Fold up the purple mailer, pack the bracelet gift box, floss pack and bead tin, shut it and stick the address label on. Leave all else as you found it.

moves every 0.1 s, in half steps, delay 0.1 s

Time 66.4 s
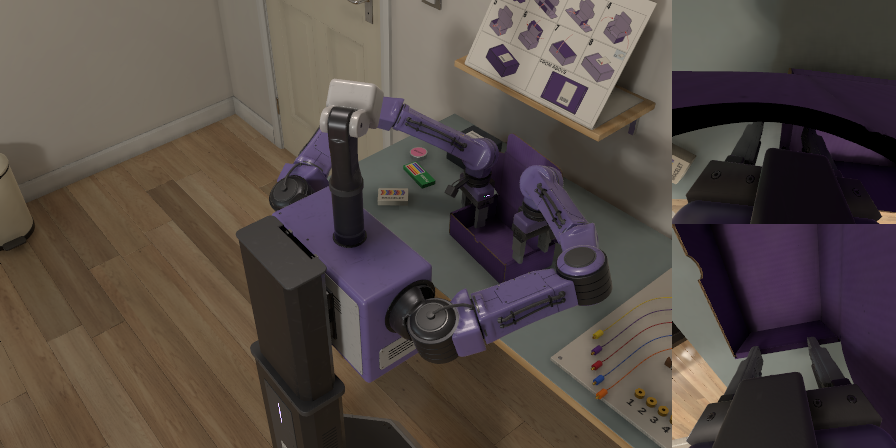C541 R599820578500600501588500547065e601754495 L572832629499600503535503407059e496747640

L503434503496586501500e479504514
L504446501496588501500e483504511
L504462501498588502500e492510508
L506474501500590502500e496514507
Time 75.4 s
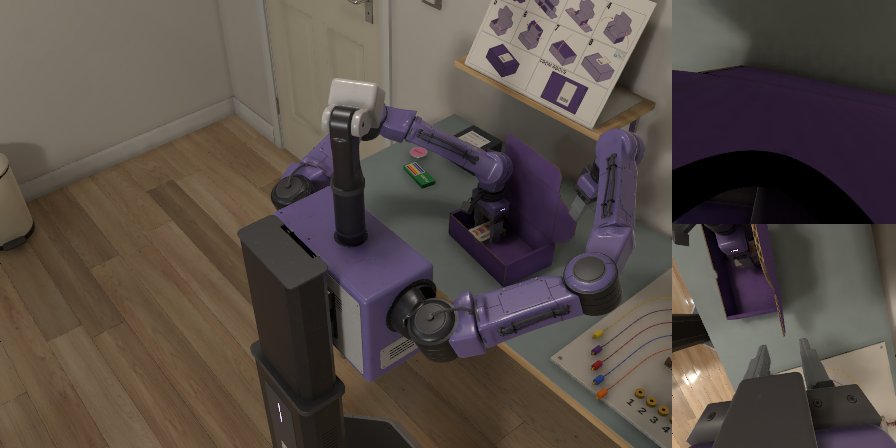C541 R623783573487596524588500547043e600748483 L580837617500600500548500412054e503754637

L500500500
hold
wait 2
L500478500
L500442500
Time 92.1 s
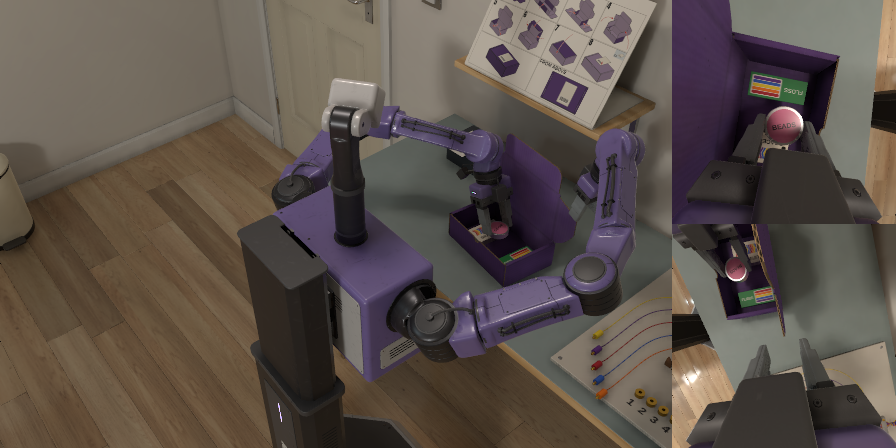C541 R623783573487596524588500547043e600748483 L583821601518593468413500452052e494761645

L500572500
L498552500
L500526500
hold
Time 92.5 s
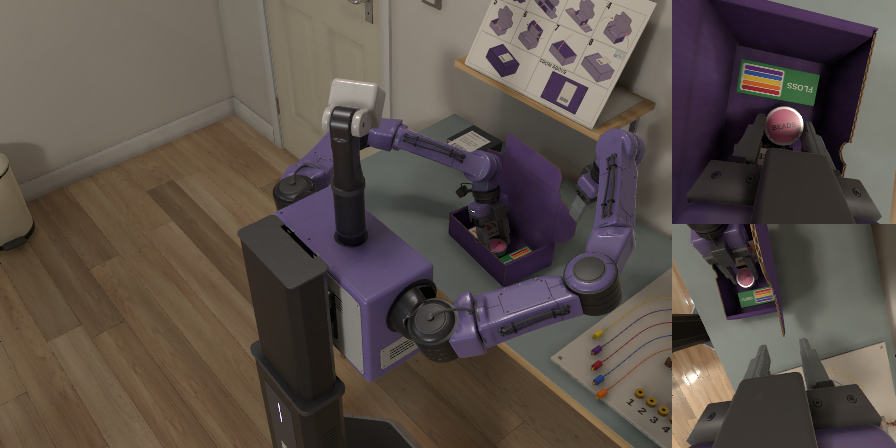C541 R624783573487596524588500547043e600748483 L583834601518593467412500452052e495767645

L500502500
hold
hold
L500500500500502500510
hold
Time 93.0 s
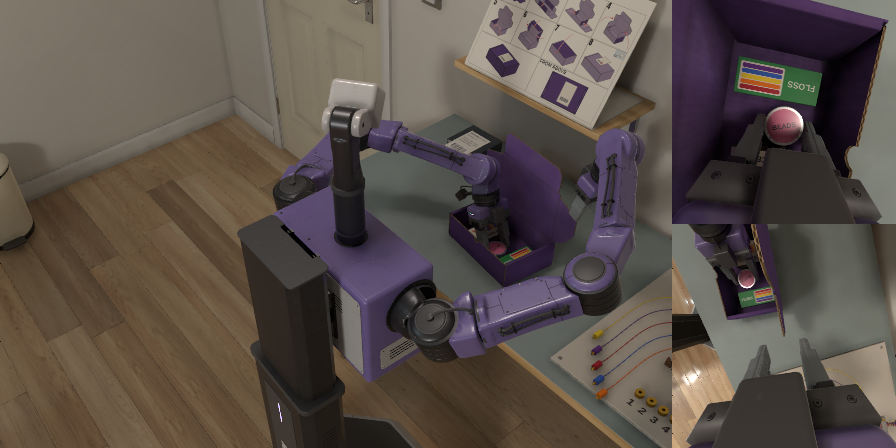C541 R624783573487596524588500547043e600748483 L583836601518593467413500452052e495768645

hold
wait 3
L500480500
L500444500
L498406502500498500500e492458500
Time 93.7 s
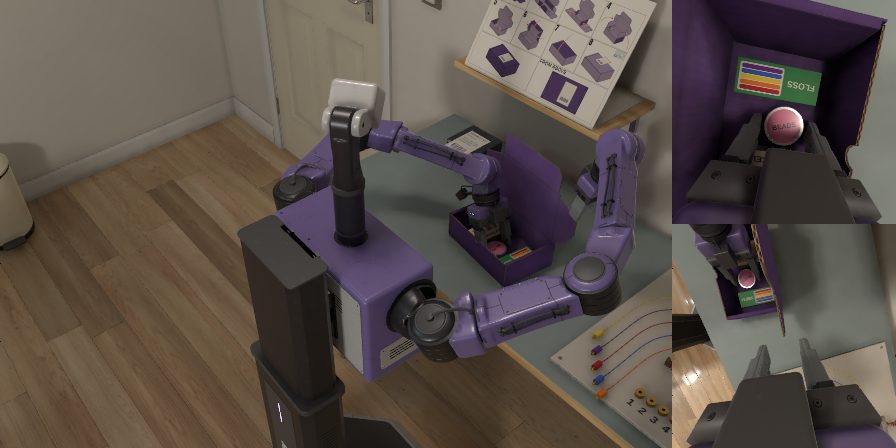C541 R624783573487596524588500547043e600748483 L583835601518593467412500452062e495768645

L494384507500496502500e485450501
L486384528501488504500e475446503
L472396561504474511500e462444506
L457410591507462516500e449448509
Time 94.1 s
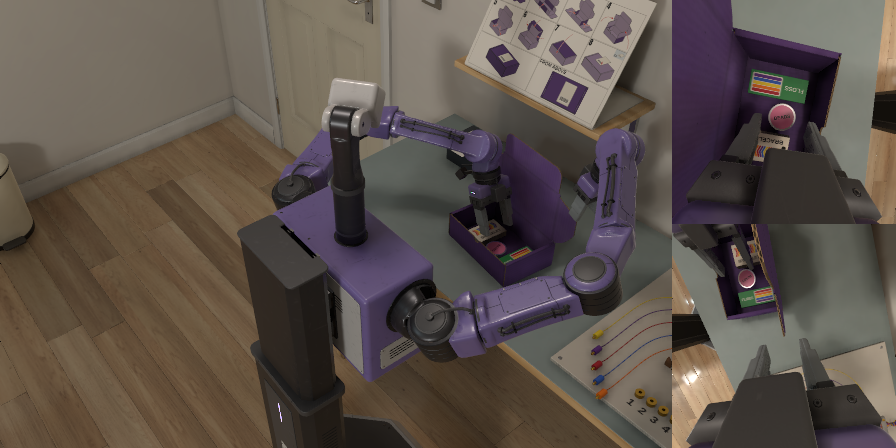C541 R623783573487596524588500547043e600748483 L582816602518593468414500450062e492759645

L447418609508456520500e445452508
L444424615507454522500
L443424617507452522500
L456426617509462516500
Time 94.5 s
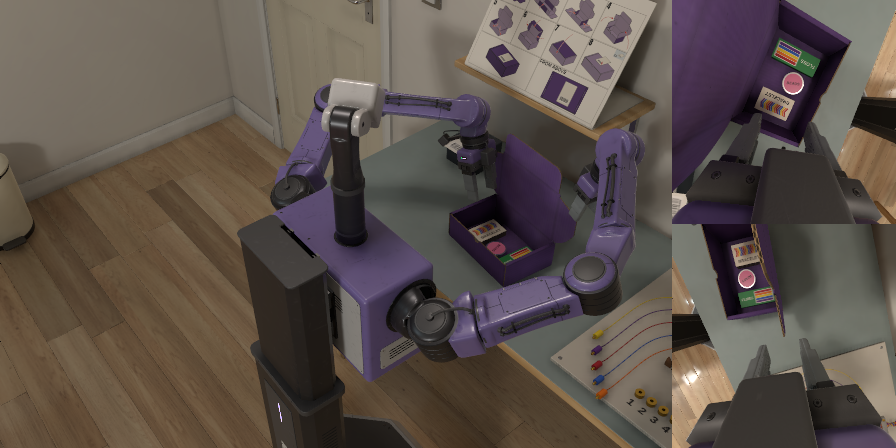C541 R623783573487596524588500547043e600748483 L574801620515596476430494429062e483750647

L474428619508482508500
L502440609509512496500e507498497
L538456588510544484500
L559474566510562475500
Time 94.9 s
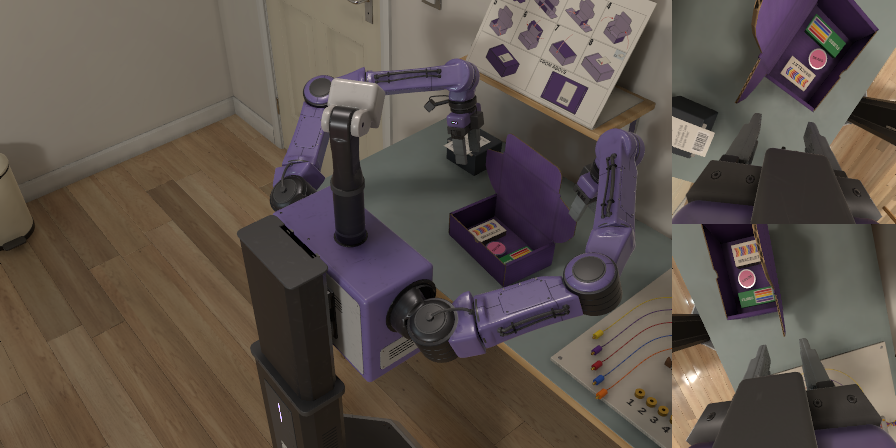C541 R623783573487596524588500547043e600748483 L569787641513598483440494420062e478745646

L565482549508566473500
L550490534507552479500
L527494518505530487500
hold
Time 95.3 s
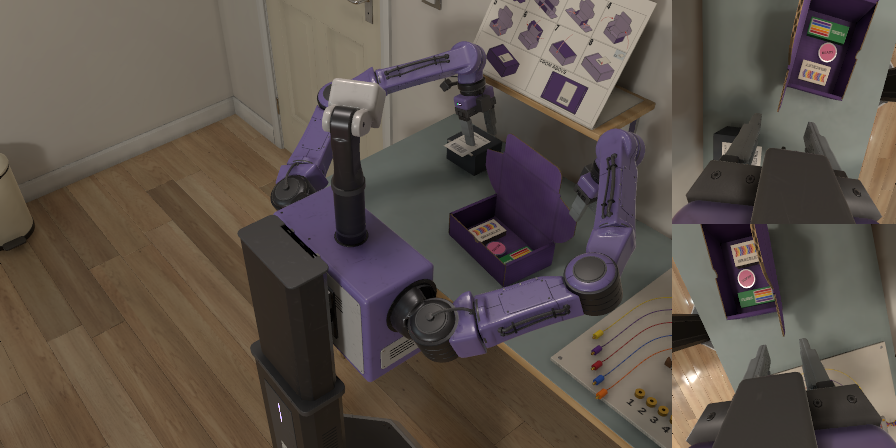C541 R624783573487596524588500547043e600748483 L579783651520596481415508448062e487748645

hold
hold
hold
R493524515494500499486 L509524486502498509468
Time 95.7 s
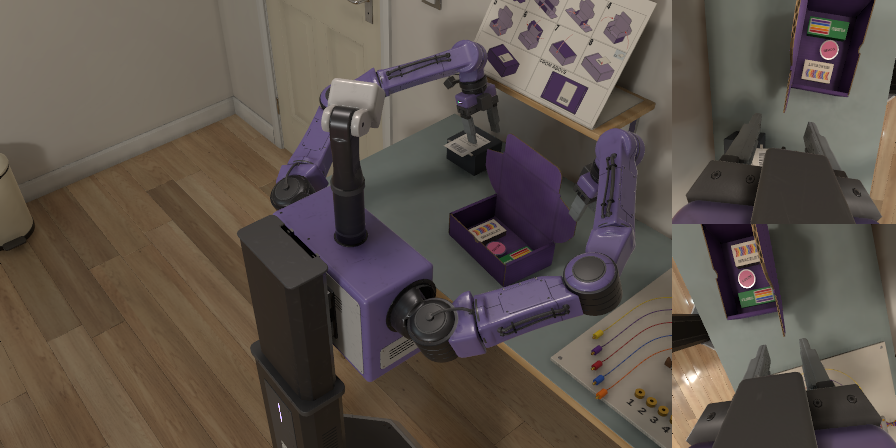C541 R623783573487596524588500547043e600748483 L580783652522596481413511453062e488749645

R483548529491498496500 L517550471505498515500
R477566540487498493500 L523568460505498522500
R480564536487498493500 L522566464505500522500e548516480
R484544525491500494500 L514544474
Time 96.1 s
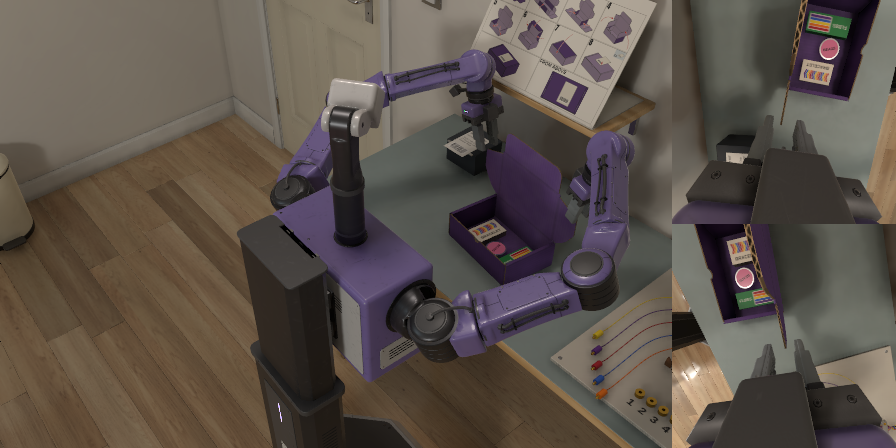C541 R621790577489597519588500548029e600749488 L582790648515597483412505452030e493749643

L507520487
hold
R498498500500500500500 L498498498
hold
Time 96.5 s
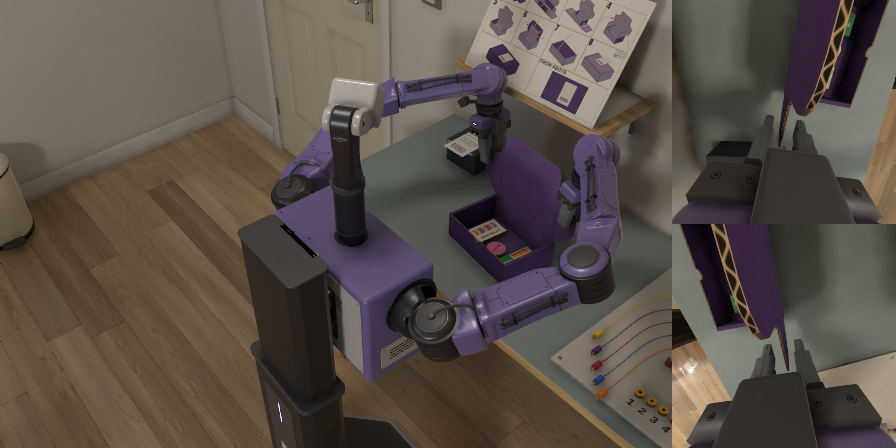C541 R619796580492598515588500548029e600750492 L584796645509598485412500452030e497751641

R502500500
R500500500500500500470 L500500500500498500470
hold
hold
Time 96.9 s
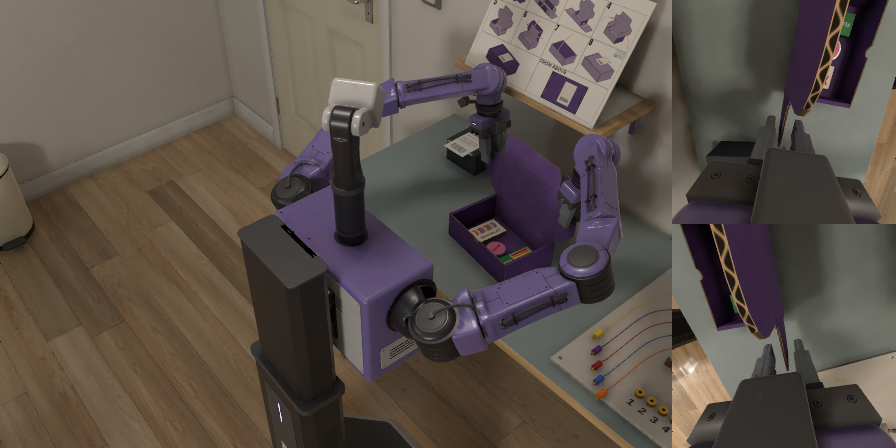C541 R619796580491598515588500548015e600750492 L584796645509598485412500452009e497751641

hold
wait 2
R500498500500502500500 L500498500500498500500
R495498497500518500500e500500490 L495500497500482500500
R487498493500540500500 L488500491500460500500
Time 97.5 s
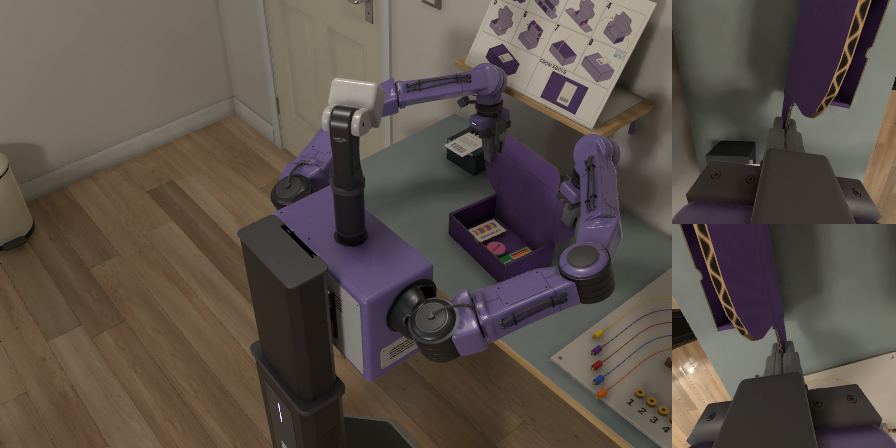C541 R619796580491598515588500548006e600750492 L584796644509598485413500451006e497751641

R477498493500562500500 L481500484500438500500
R471498493500578500500 L478498479500424500500
R466498497500586500500e489464483 L479498473500414502500e462470506
R465500502500590502500e485462495 L484500470500410502500e469468501
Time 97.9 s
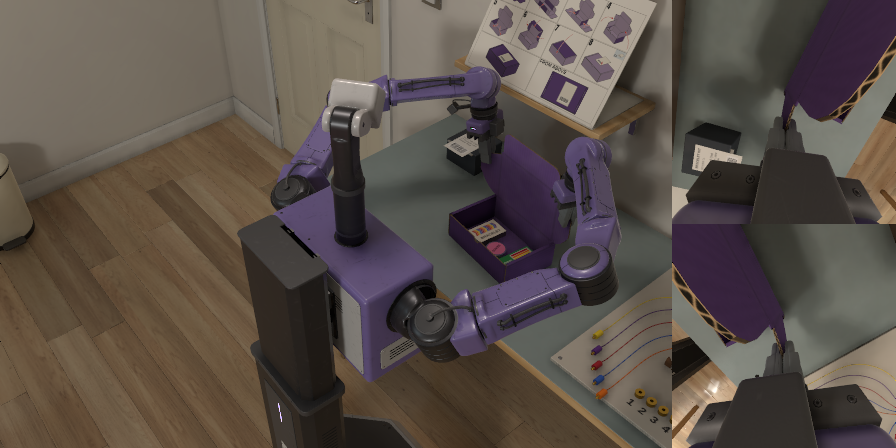C541 R616796579498598517599500516006e599746488 L581796642514598489434501425006e490748643

R465500509500592502500e480458508 L489500467498408502500e479464493
R466500513500594502500e475454519 L494500464498408500500e487460485
R467500517500594500500e471452530 L498500463498406500500e498458479
R469500522500592500500e467454540 L502500464500408500500e508456471
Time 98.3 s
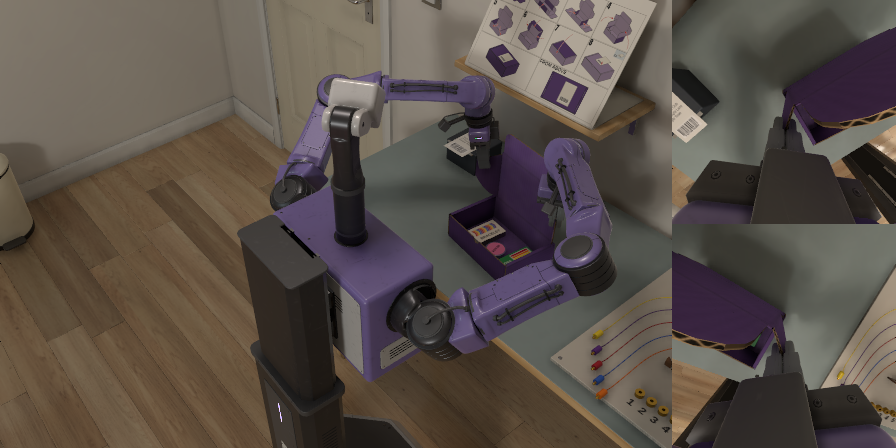C541 R610796580507599516591500459006e596739488 L579796637517599498486500401006e486741642

R474500523502586498500e464456543 L505500466500414498500e514456466
R477502521503578497500e462460541 L507502469501422494500e511460468
R479504514508558490500e469464522 L502506474503442486500
R476508505512538482500 L493510478509462479500
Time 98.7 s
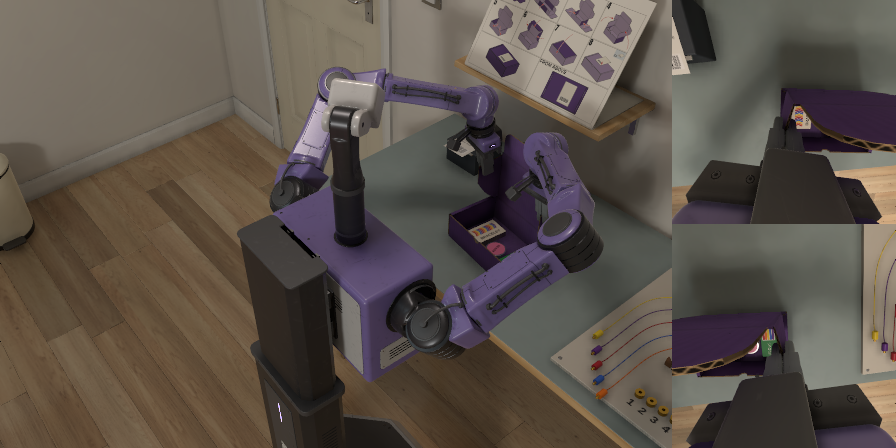C541 R605796583515598510555500417006e589730495 L579796631517598508541500409006e487733637

R473516494519518471500 L482516482515482470500
R468522487521506462500 L471524481520492464500
R465530482525498454500e466458478 L467532482524500456500e431490513
R465536482525494452500e459458493 L465538482527506453500e435496514
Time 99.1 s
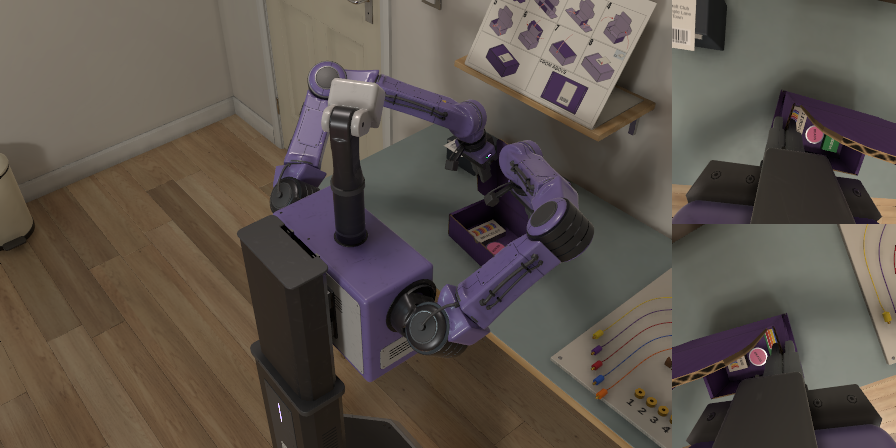C541 R601798583534593516540502408006e584723493 L577798628532593520556499417006e480728636

R469540483523490450500e455462510 L469542485531510454500e449506515
R475540484521488453500e453468526 L472542488530512457500
R484526488513492468500 L484530490521510472500
R493512494505496485500
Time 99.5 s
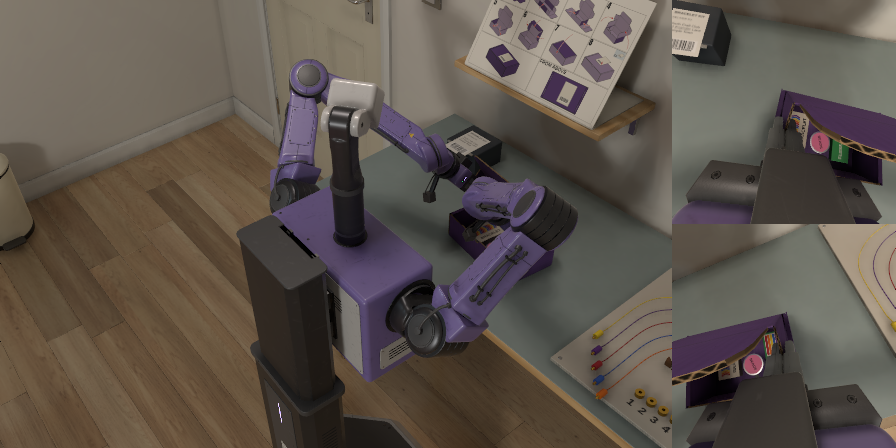C541 R595805579559574531545502411006e576716494 L570805625558574534552498414005e470729639

R500502500
hold
hold
L482484498499502504540
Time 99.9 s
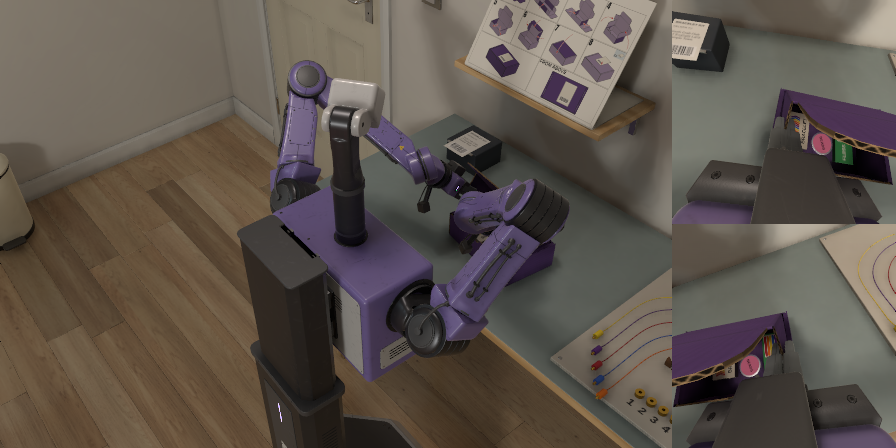C541 R594807578563570534547501412005e574715496 L569806624563569535550499413002e469730640

L463464500499504506540
L446452531494508517540
L443456561488516528540e398528514
L467460566484536535535e421548523
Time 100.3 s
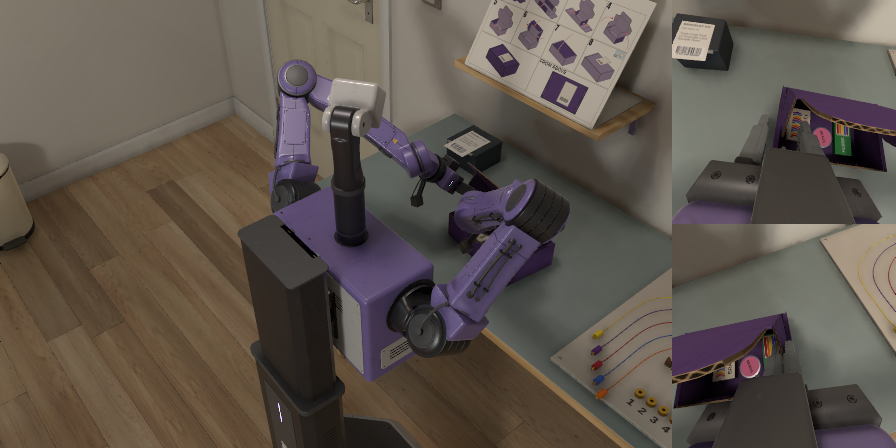C541 R594806578563570534547501412005e574715496 L564801625561572533548500412047e460729640

L491462549482558535500
L512462531482574533500
L518462522481578531500
L516466518471570528500
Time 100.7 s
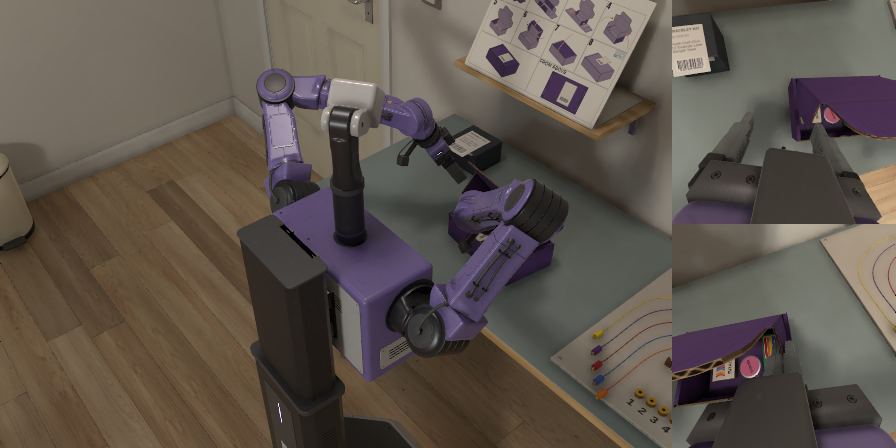C541 R594806579563569534547501412005e574715496 L560794635550586508519498402082e450737644

L513474513461554530500
L508490502447520527500
L504506493439488527500e551518509
L501518488434464528500e530526511
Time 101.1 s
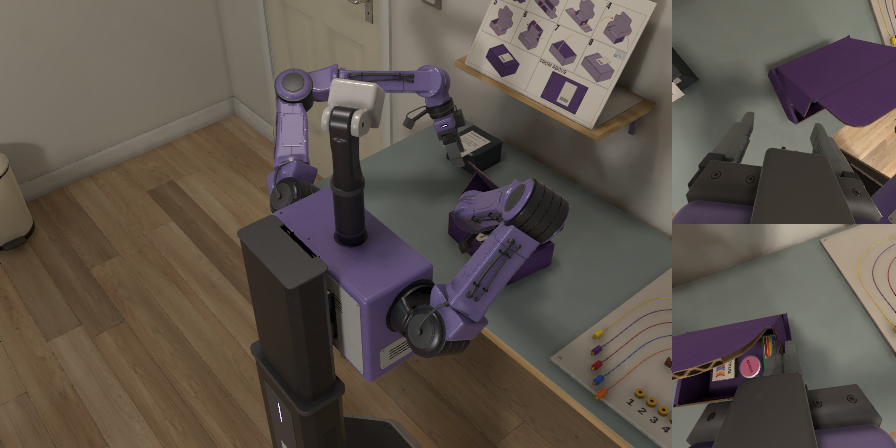C541 R594806579563570534547501412005e574715496 L562789637530591473487475404082e462739646

L501522488434454528500e520528513
L500522490436450529500e511530513
L502520490436450529500
L502520490436452529500
